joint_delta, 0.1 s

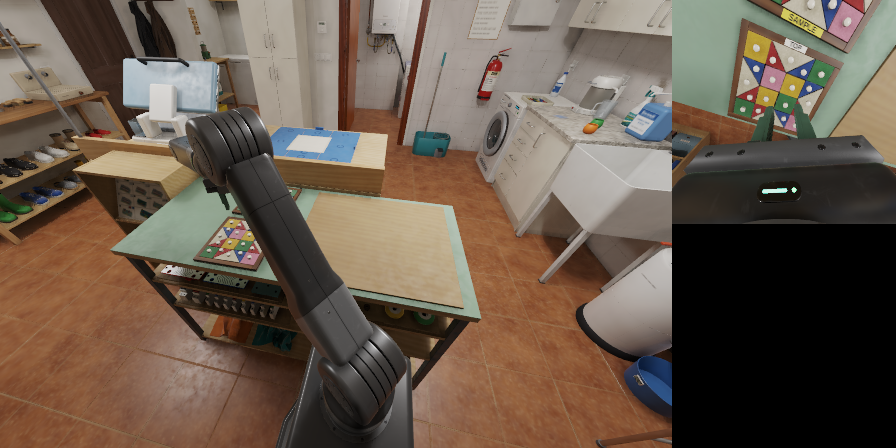R joints -55 51 50 0 79 30, 484 496 165, 0 0 -100, 43 -90 0, 28. Torso joints 478. Base. Head 11 42. Camera -87 19 666, 73 14 -67, 20 -98 0

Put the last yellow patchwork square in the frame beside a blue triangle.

R493494443500565506500 B500500500
